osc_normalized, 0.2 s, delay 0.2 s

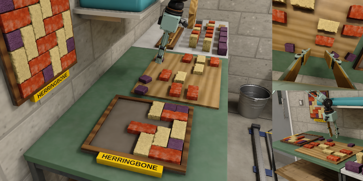R 873 -329 114, 20 2 -98, -5 100 1, 66. Base. Camera 621 846 622, 27 -81 -52, -95 -32 1

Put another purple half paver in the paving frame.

[0.055, -0.295, -0.013, -0.008, -0.031, -0.009, 0.24, 0.000, 0.000, 0.000]
